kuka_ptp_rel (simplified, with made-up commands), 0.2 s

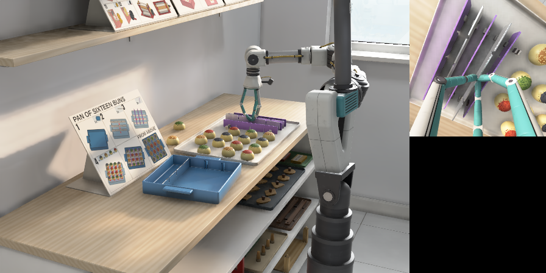R joints 114 66 -110 96 97 -86 -69, 586 -467 53, 0 0 -100, -13 99 0, 0, tips 0 -8 199, 4 4 199, -5 4 199. Torso joints 289. Base. Camera -609 1709 821, 53 -79 -33, -83 -55 0

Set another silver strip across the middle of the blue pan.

PTP_REL {A1 1.31, A2 -0.61, A3 1.57, A4 1.35, A5 1.01, A6 -2.64, A7 -0.16}
